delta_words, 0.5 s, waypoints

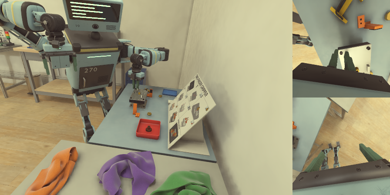R -395 237 720, 0 100 0, -79 0 -61, 110. L -49 440 1040, 0 100 0, 85 0 -53, 20. Base. Camera 531, 3 45 89, 100 -7 0

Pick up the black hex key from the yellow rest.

L right 54 up 39 near 3 ccw 37 B500500500
